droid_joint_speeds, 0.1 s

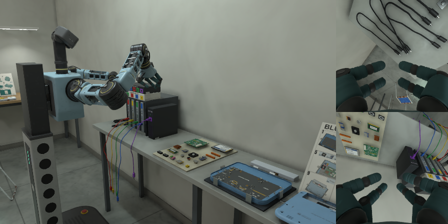R joints 139 90 -100 122 103 -91 -74, 418 -334 1122, 50 18 -85, -34 94 1, 36, tips 19 -26 111, 19 26 111, -19 18 131, -19 -19 131. L joints 102 58 -106 95 81 -84 78, 532 348 906, 14 21 -97, -74 -63 -24, 22, tips 19 19 109, 19 -19 109, -19 -20 109, -19 19 109. Torso joints 633. Base. Camera -377 -1464 1324, 60 76 -24, 78 -62 -1

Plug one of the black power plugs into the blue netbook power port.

[0.00, 0.00, 0.00, 0.00, 0.00, 0.00, 0.00, 0.67, 0.000, 0.000, 0.000, 0.000, 0.000, 0.000, 0.000, 0.000, 0.000, 0.000, 0.000, 0.000, -0.22, -0.20, -0.04, -0.59, 0.30, 0.21, 0.71, 0.80, 0.000, 0.000, 0.000, 0.000, 0.000, 0.000, 0.000, 0.000, 0.000, 0.000, 0.000, 0.000, -0.001, 0.000, 0.000, 0.00]
